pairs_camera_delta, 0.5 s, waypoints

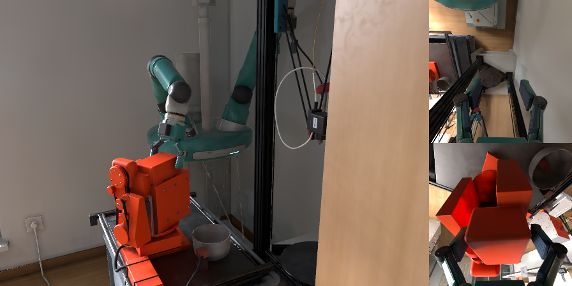R -153 70 1154, -20 98 -2, 82 15 -55, 96. L 287 -373 1507, 2 96 29, 90 -14 40, 67. Camera 1335, -2 -96 -29

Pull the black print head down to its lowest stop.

R: position x=+2 y=-14 z=+1 rotation rx=+0.0 ry=+0.2 rz=+0.0 | L: position x=+0 y=+9 z=-6 rotation rx=-2.5 ry=+1.8 rz=+2.1 grip=-13
